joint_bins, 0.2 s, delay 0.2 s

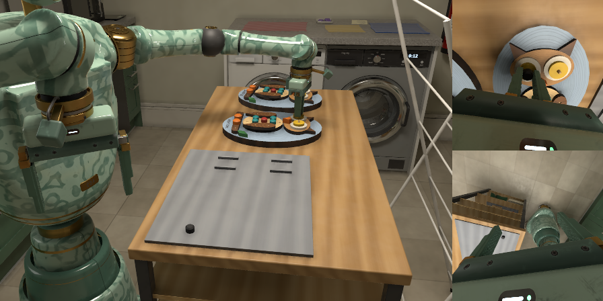R joints 128 52 -103 99 -112 121 -135, 480 -284 267, 1 0 -100, -65 -76 0, 110. L joints 82 70 -75 53 119 -103 20, 471 635 63, 1 -1 -100, 9 -100 1, 20. Torso joints 305. Base. Camera 912 -631 594, -44 77 -45, 87 49 -2

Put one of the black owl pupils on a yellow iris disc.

128 129 128 129 128 128 128 255 130 132 128 135 128 126 133 68 128 128 128 128
